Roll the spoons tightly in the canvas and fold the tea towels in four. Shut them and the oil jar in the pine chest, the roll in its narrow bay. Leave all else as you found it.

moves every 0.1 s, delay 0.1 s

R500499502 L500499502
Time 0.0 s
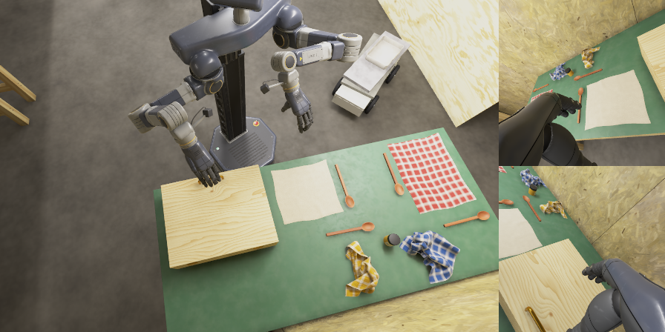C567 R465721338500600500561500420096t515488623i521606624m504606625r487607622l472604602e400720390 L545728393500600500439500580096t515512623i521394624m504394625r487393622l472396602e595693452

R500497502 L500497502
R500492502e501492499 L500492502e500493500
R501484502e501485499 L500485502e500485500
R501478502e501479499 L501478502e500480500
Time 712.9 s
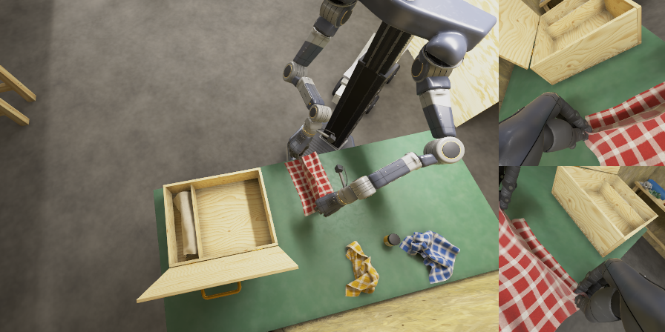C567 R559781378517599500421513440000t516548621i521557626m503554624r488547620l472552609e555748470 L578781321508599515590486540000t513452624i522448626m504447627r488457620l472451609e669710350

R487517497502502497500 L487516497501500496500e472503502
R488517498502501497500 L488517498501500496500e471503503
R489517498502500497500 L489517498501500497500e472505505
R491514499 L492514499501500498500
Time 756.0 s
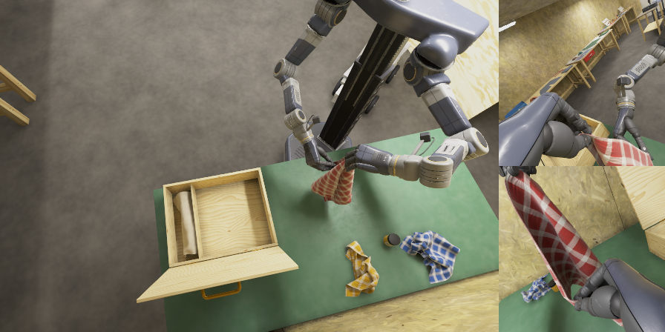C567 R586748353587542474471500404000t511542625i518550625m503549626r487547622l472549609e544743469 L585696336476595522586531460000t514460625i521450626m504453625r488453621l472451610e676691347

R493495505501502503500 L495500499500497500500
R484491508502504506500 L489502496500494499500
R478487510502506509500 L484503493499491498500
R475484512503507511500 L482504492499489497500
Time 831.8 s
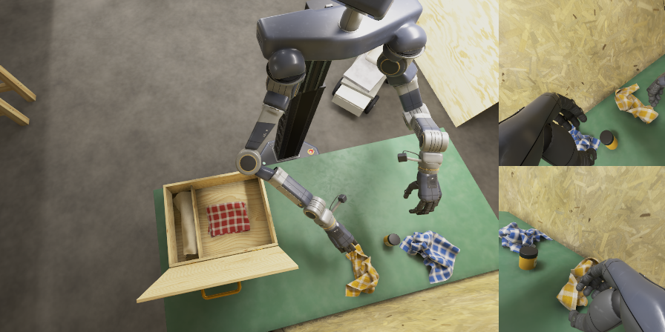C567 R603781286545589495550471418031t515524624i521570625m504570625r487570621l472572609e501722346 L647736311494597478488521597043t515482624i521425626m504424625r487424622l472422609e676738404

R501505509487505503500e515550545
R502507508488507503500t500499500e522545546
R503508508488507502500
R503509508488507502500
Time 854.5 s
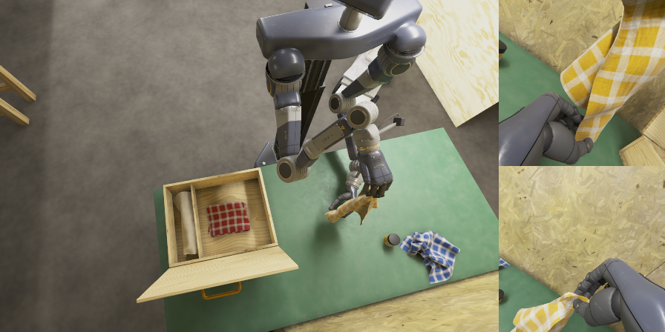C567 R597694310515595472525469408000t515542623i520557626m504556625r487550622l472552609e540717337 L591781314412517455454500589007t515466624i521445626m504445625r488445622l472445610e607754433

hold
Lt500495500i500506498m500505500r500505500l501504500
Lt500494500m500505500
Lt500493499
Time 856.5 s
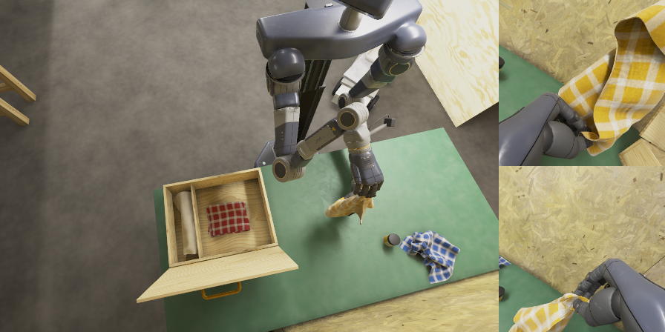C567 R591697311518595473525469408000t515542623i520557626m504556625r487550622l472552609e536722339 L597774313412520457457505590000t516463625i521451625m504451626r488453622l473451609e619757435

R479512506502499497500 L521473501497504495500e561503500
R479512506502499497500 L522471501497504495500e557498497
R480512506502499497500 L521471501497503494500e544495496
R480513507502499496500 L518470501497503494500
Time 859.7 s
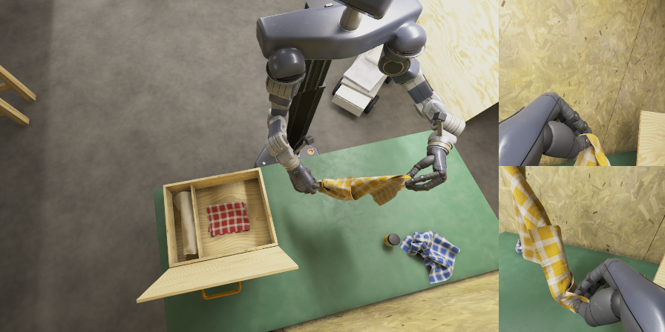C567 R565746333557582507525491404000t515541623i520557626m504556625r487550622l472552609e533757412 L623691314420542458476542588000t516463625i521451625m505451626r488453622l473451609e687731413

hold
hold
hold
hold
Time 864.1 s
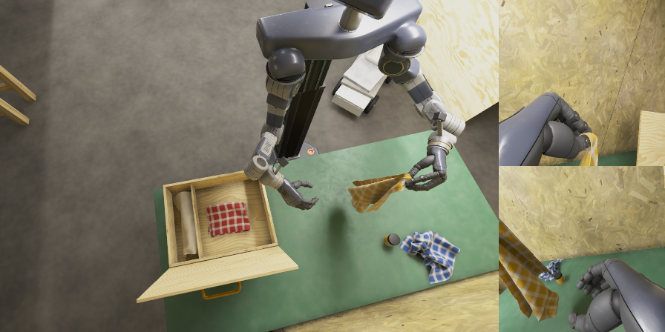C567 R560739321584550523526501403036t515522624i521573625m504572625r487573622l472574609e526758396 L623691314420542458476542588000t516463625i521451625m505451626r488453622l473451609e687731413

hold
hold
hold
hold
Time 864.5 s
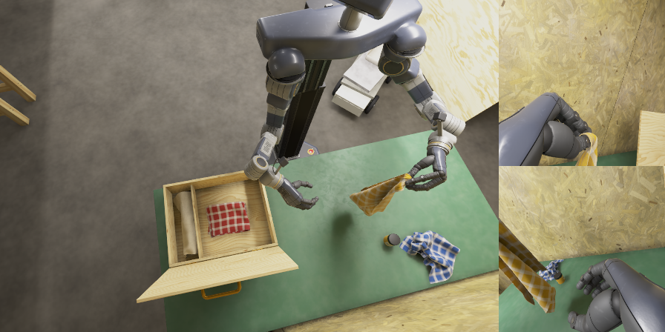C567 R560739321584550523526501403036t515522624i521573625m504572625r487573622l472574609e526758396 L623691314420542458476542588000t516463625i521451625m505451626r488453622l473451609e687731413

hold
hold
hold
hold
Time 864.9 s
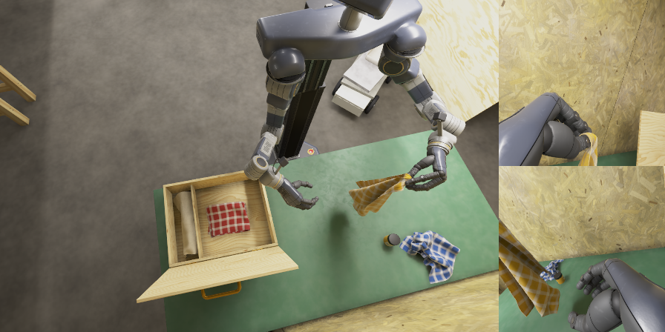C567 R560739321584550523526501403036t515522624i521573625m504572625r487573622l472574609e526758396 L623691314420542458476542588000t516463625i521451625m505451626r488453622l473451609e687731413

hold
hold
hold
hold
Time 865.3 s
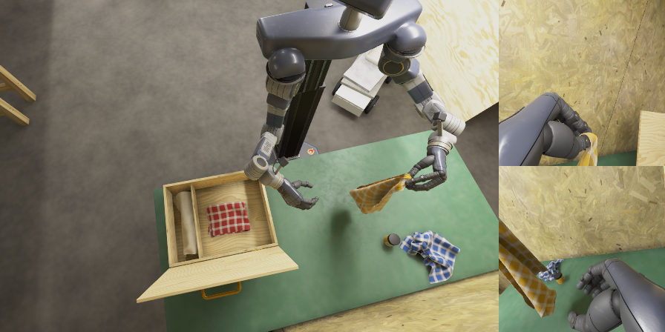C567 R560739321584550523526501403036t515522624i521573625m504572625r487573622l472574609e526758396 L623691314420542458476542588000t516463625i521451625m505451626r488453622l473451609e687731413

hold
hold
hold
hold
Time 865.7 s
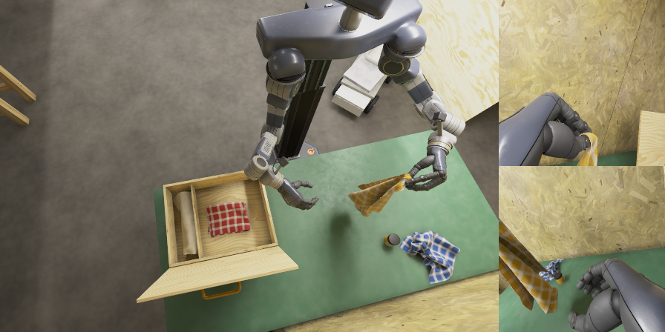C567 R560739321584550523526501403036t515522624i521573625m504572625r487573622l472574609e526758396 L623691314420542458476542588000t516463625i521451625m505451626r488453622l473451609e687731413

hold
hold
hold
hold
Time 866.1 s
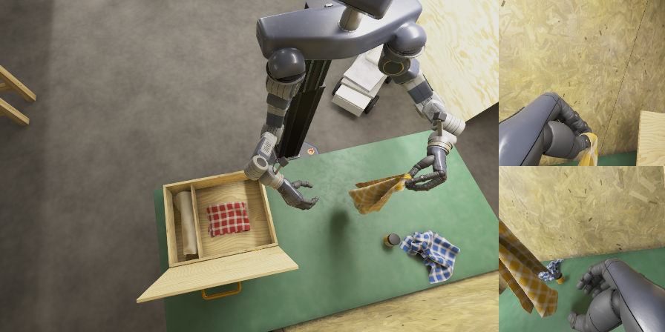C567 R560739321584550523526501403036t515522624i521573625m504572625r487573622l472574609e526758396 L623691314420542458476542588000t516463625i521451625m505451626r488453622l473451609e687731413

hold
hold
hold
hold
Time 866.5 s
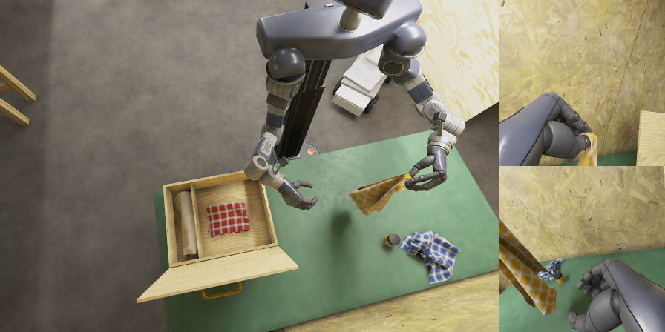C567 R560739321584550523526501403036t515522624i521573625m504572625r487573622l472574609e526758396 L623691314420542458476542588000t516463625i521451625m505451626r488453622l473451609e687731413

hold
hold
hold
hold
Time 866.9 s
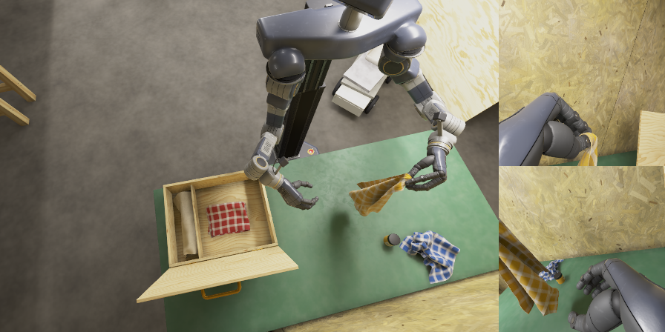C567 R560739321584550523526501403036t515522624i521573625m504572625r487573622l472574609e526758396 L623691314420542458476542588000t516463625i521451625m505451626r488453622l473451609e687731413

hold
hold
hold
hold
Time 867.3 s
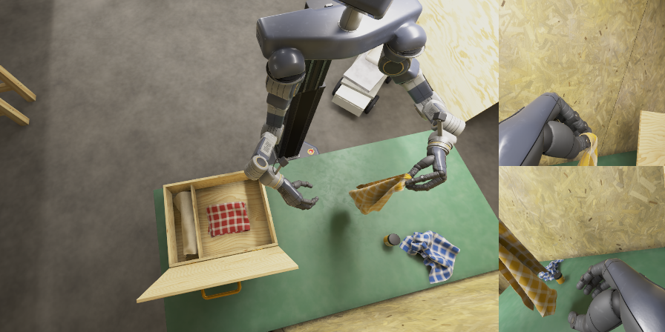C567 R560739321584550523526501403036t515522624i521573625m504572625r487573622l472574609e526758396 L623691314420542458476542588000t516463625i521451625m505451626r488453622l473451609e687731413

hold
hold
hold
hold
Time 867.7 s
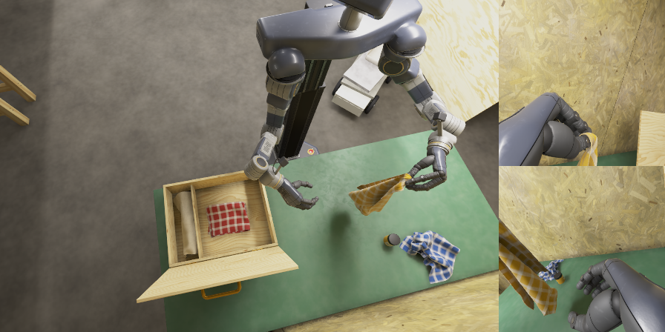C567 R560739321584550523526501403036t515522624i521573625m504572625r487573622l472574609e526758396 L623691314420542458476542588000t516463625i521451625m505451626r488453622l473451609e687731413

hold
hold
hold
hold
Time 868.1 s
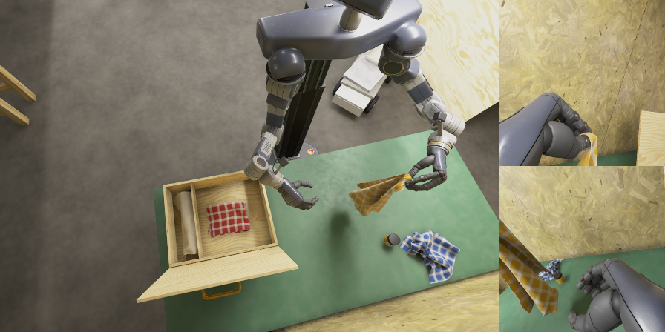C567 R560739321584550523526501403036t515522624i521573625m504572625r487573622l472574609e526758396 L623691314420542458476542588000t516463625i521451625m505451626r488453622l473451609e687731413

B498502495
B496504487
B493507477
B490509468
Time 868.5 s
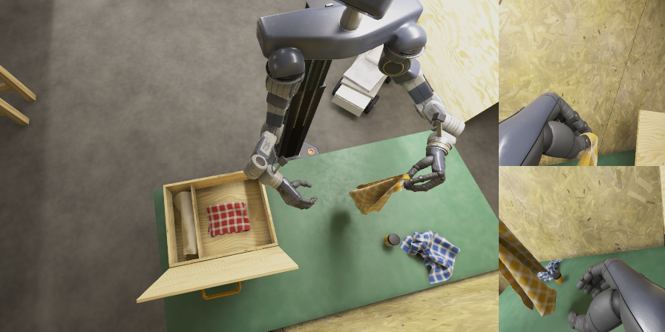C567 R558739322584550521524501403036t515522624i521573625m504572625r487573622l472574609e526758398 L621691314419542460478542588000t516463625i521451625m505451626r488453622l473451609e687731412

B487512460
B484515453
B482518446
B481519439
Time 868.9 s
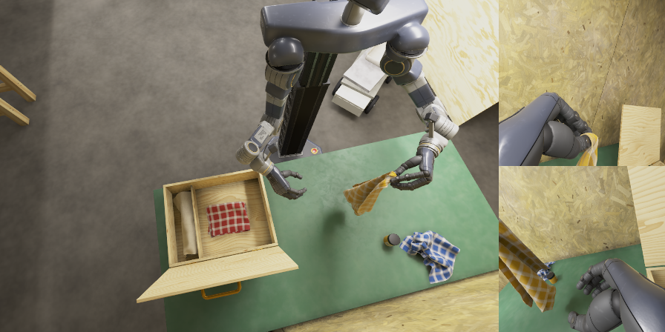C567 R549739331586550512513501401036t515522624i521573625m504572625r487573622l472574609e526758411 L610691316415542469488542590000t516463625i521451625m505451626r488453622l473451609e687731405

B480521433
B478523429
B477524425
B476525422
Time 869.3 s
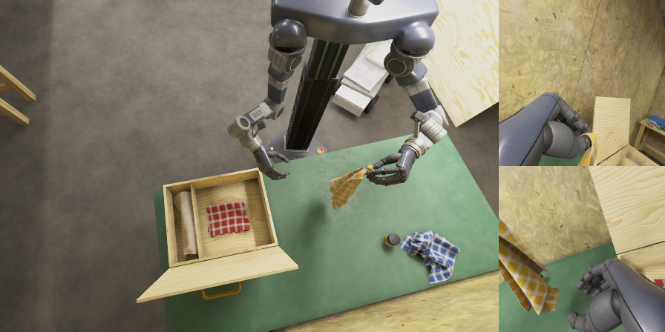C567 R535739349587550494493501400036t515522624i521573625m504572625r487573622l472574609e528758432 L593691323410542487506542591000t516462625i521451625m505451626r488453622l473451609e686731395

B475526420
B475526419
B475526419
B476526420
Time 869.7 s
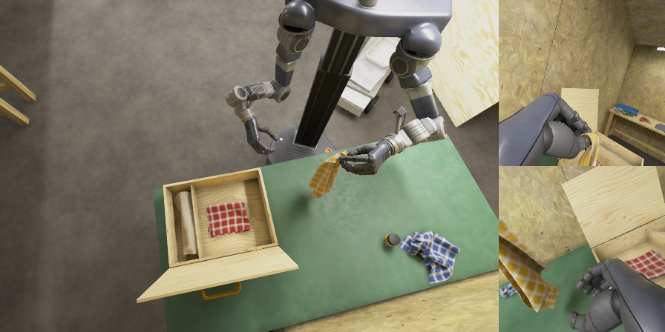C567 R525739375583550473469501405036t515522624i521573625m504572625r487573622l472574609e537758456 L574691335410542509528542586000t516462625i521451625m505451626r488453622l473451609e681731382

B476525422
B477524425
B478522429
B480521434
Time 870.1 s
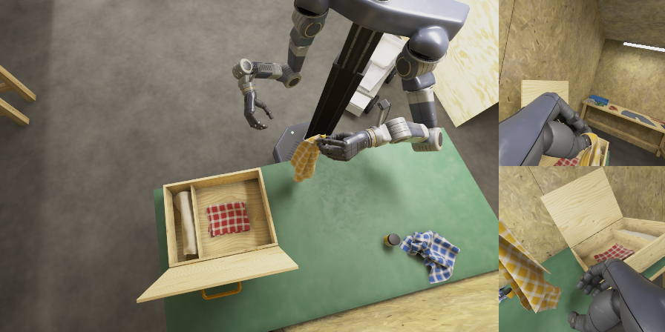C567 R520739401574550455447501415036t515522624i521573625m504572625r487573622l472574609e552758477 L558691351414542530548542577000t515462625i521451625m505451626r488453622l473451609e674731372

B481519440
B483517446
B486514453
B488512461
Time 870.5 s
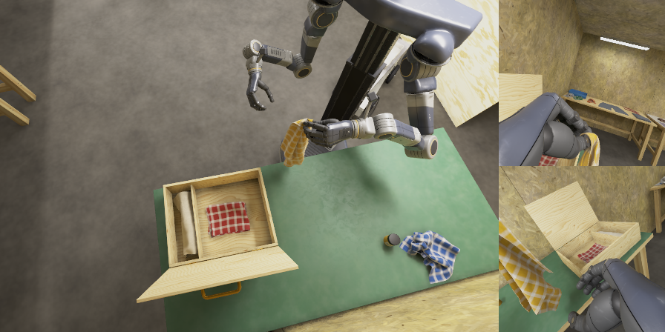C567 R521739424563550441431501427036t515522624i521573625m504572625r487573622l472574609e569758493 L548691367422542547562542566000t515462625i521451625m505451626r488453622l473451609e665731363

B490509470
B493506479
B496504488
hold
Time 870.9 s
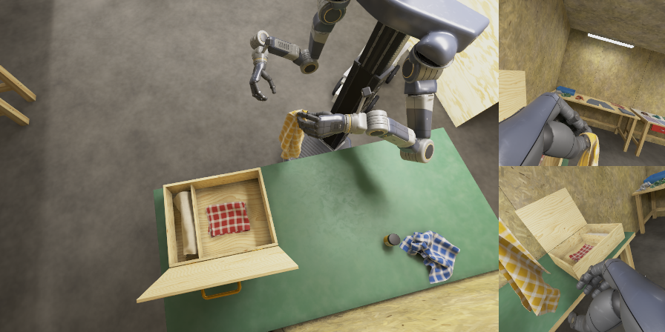C567 R523739434558550436425501433036t515522624i521573625m504572625r487573622l472574609e575758498 L545691375426542553568542561000t515462625i521451625m505451626r488453622l473451609e662731361

hold
hold
hold
hold
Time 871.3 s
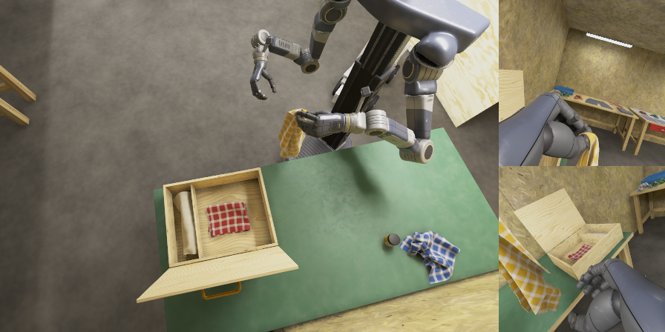C567 R523739434558550435425501434036t515522624i521573625m504572625r487573622l472574609e575758498 L545691374427542553568542560000t515462625i521451625m505451626r488453622l473451609e662731361

hold
hold
hold
hold
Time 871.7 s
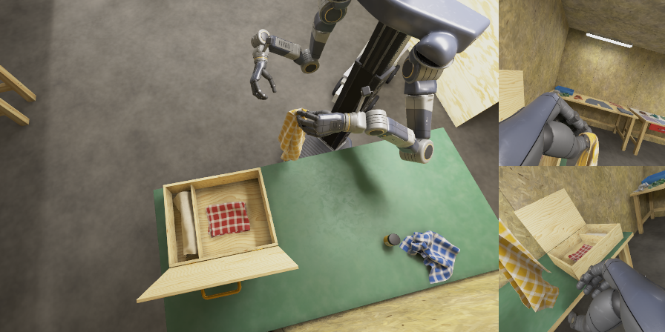C567 R523739434558550435425501434036t515522624i521573625m504572625r487573622l472574609e575758498 L545691375427542553568542560000t515462625i521451625m505451626r488453622l473451609e662731361

hold
hold
hold
hold
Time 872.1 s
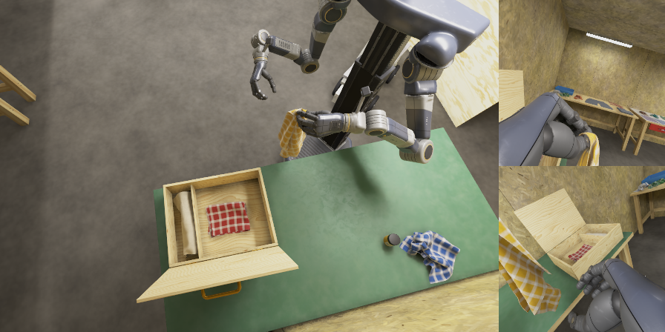C567 R523739434558550435425501434036t515522624i521573625m504572625r487573622l472574609e575758498 L545691375427542553568542560000t515462625i521451625m505451626r488453622l473451609e662731361

hold
hold
hold
hold
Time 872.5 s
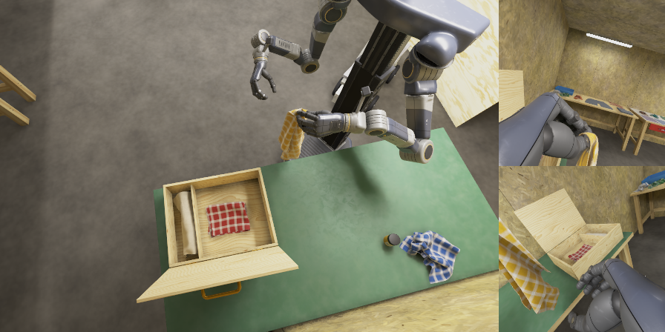C567 R523739434558550435425501434036t515522624i521573625m504572625r487573622l472574609e575758498 L545691375427542553568542560000t515462625i521451625m505451626r488453622l473451609e662731361

hold
hold
hold
hold
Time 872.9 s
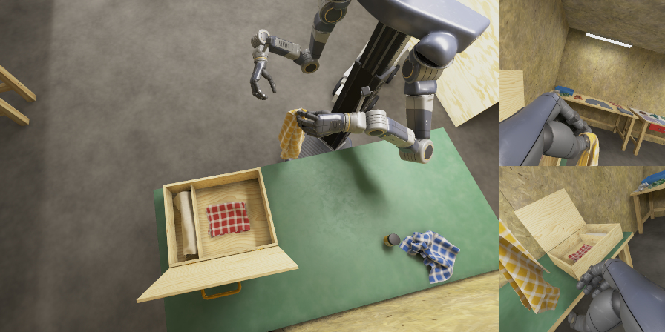C567 R523739434558550435425501434036t515522624i521573625m504572625r487573622l472574609e575758498 L545691375427542553568542560000t515462625i521451625m505451626r488453622l473451609e662731361

hold
hold
hold
hold
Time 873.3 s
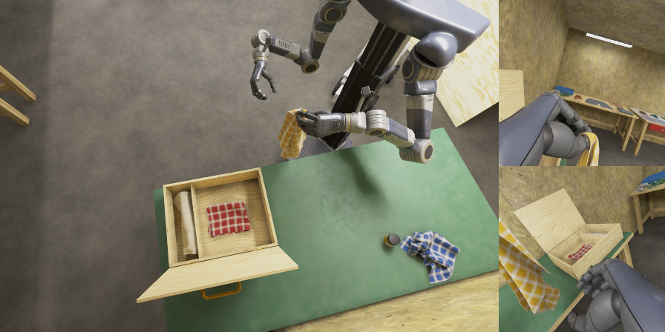C567 R523739434558550435425501434036t515522624i521573625m504572625r487573622l472574609e575758498 L545691375427542553568542560000t515462625i521451625m505451626r488453622l473451609e662731361

hold
hold
hold
hold
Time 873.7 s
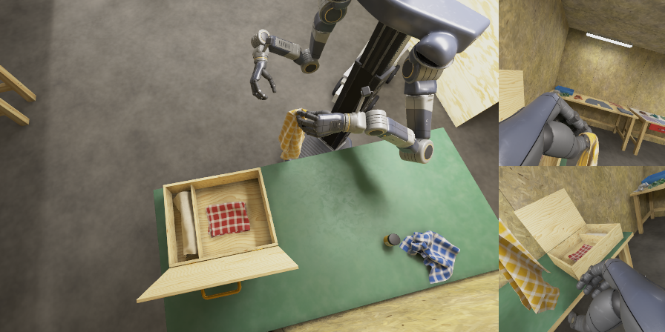C567 R523739434558550435425501434036t515522624i521573625m504572625r487573622l472574609e575758498 L545691375427542553568542560000t515462625i521451625m505451626r488453622l473451609e662731361

hold
hold
hold
hold
hold
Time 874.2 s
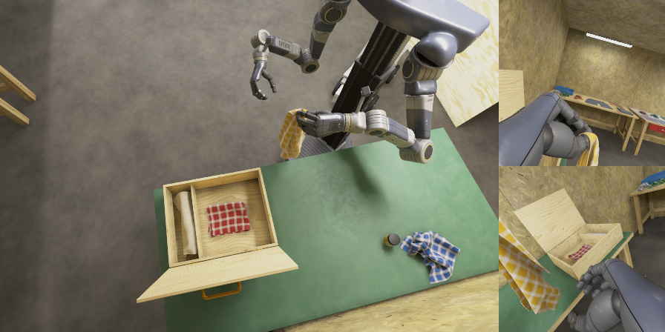C567 R523739434558550435425501434036t515522624i521573625m504572625r487573622l472574609e575758498 L545691375427542553568542560000t515462625i521451625m505451626r488453622l473451609e662731361

hold
hold
hold
R502500495499501500500 L502499498
R504500489499501499500 L503499495
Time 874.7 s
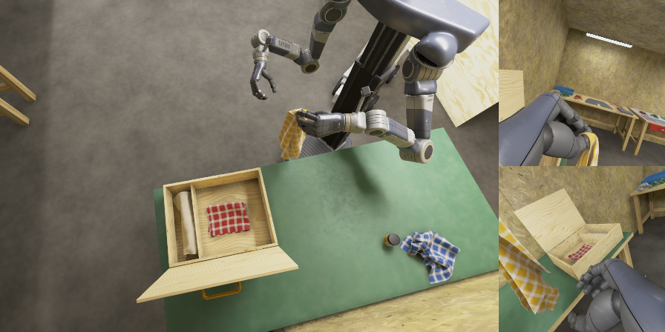C567 R523739434558550435425501434036t515522624i521573625m504572625r487573622l472574609e575758498 L545691375427542553568542560000t515462625i521451625m505451626r488453622l473451609e662731361

R505500482498502499500 L505499492
R506500477497502498500 L506499490
R507501475497503498500 L506500488
R507501475497503498500 L505500488
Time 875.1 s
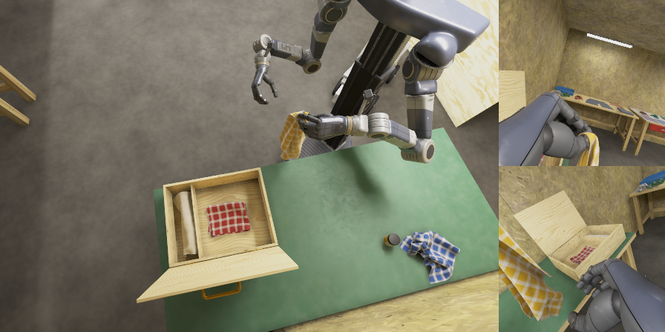C567 R525739426557547433424500435036t515522624i521573625m504572625r487573622l472574609e577758497 L547691371427542553568542560000t515462625i521451625m505451626r488453622l473451609e663731361

R507501475497503498500 L505499489
R506501475497503498500 L505499489
R506501475497503499500 L505499488
R506501475497503499500 L505499488e505497498
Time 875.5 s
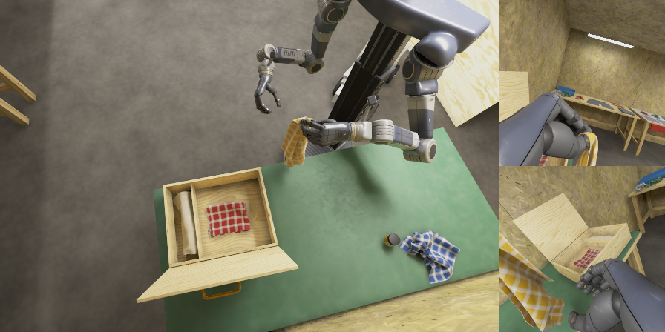C567 R528739413556542428421500439036t515522624i521573625m504572625r487573622l472575609e580758498 L549691365427542553568542560000t515462625i521451625m505451626r488453622l473451609e665730361

R506501475497503498500 L506500489
R506501475497503498500 L506500489
R506500475496503498500 L505499488
R506501475497503498500 L505499489
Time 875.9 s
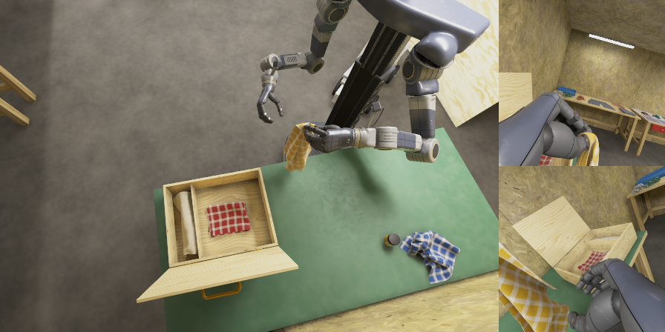C567 R530740401554537424418499442036t515522624i521573625m504572625r487573622l472575609e579758497 L551691359427542553568542560000t515462625i521451625m505451626r488453622l473451609e667730361

R506501475497503498500 L505499489
R506501475497503498500 L505499489
R507501475497503498500 L505499489
R507501475497503499500 L505499489
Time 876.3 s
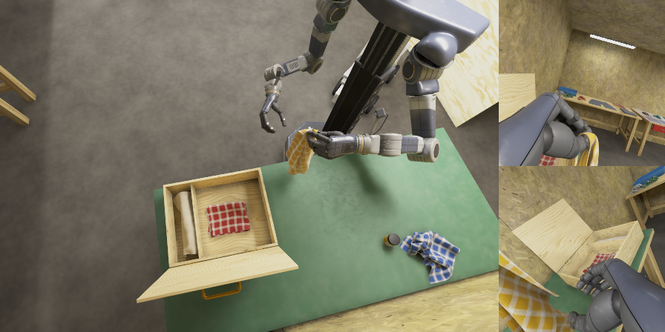C567 R532740389552532421416500445036t515522624i521573625m504572625r487573622l472575609e577758496 L553691354427542553568542560000t515462625i521451625m505451626r488453622l473451609e667729361

R506500475497503499500 L505500489
R506500476497503498500 L505500489
R506501476497503498500 L505499489e502496498
R506501475497503498500 L505499490e502496497
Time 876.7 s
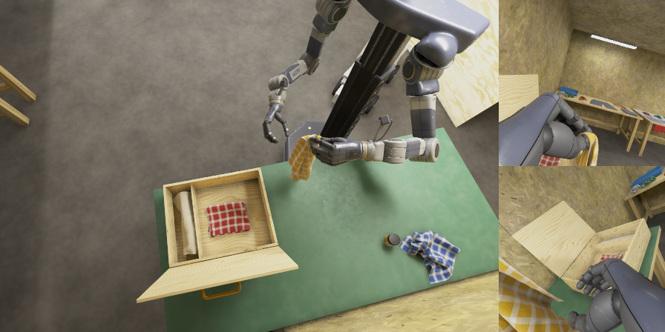C567 R535741378549527417414500449036t515522624i521573625m504572625r487573622l472575609e573757494 L555691348426542553568542560000t515462625i521451625m505451626r488453622l473451609e668729361

R506501475497503498500 L505500489e500497498
R506501476497503498500 L505499489e499498498
R504500481497502499500 L504499492e499498498
R503500487498502499500 L502499495
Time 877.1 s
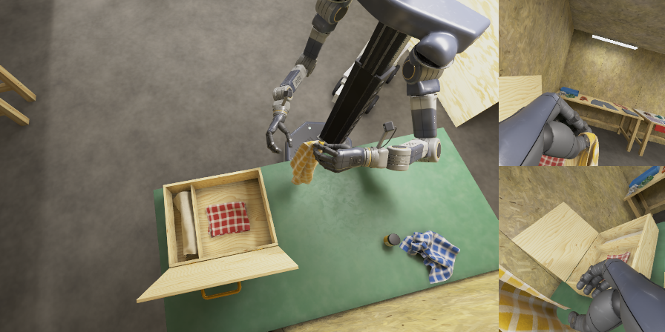C567 R537741368547523415412500452036t515522624i521573625m504572625r487573622l472575609e570756490 L557691343427542553568542560000t515462625i521451625m505451626r488453622l473451609e668728360

R502499495 L501499498
hold
hold
hold
